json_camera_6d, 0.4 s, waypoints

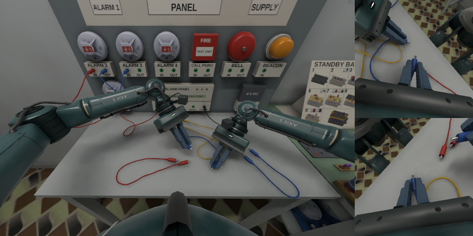R 135 158 430, -49 87 4, -73 -44 53, 12. L 29 87 423, 50 87 7, -71 45 -54, 12. Base. Head 0 40. Camera 413, 0 -77 -64
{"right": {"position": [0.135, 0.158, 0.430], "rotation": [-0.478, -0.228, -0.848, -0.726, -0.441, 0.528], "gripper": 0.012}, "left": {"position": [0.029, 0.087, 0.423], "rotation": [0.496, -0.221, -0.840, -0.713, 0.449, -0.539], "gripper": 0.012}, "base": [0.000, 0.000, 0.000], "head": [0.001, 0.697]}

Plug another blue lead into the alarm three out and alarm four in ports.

{"right": {"position": [0.136, 0.150, 0.423], "rotation": [-0.486, -0.221, -0.845, -0.726, -0.436, 0.532], "gripper": 0.006}, "left": {"position": [0.029, 0.082, 0.419], "rotation": [0.500, -0.223, -0.837, -0.707, 0.453, -0.544], "gripper": 0.000}, "base": [0.000, 0.000, 0.000], "head": [0.001, 0.697]}
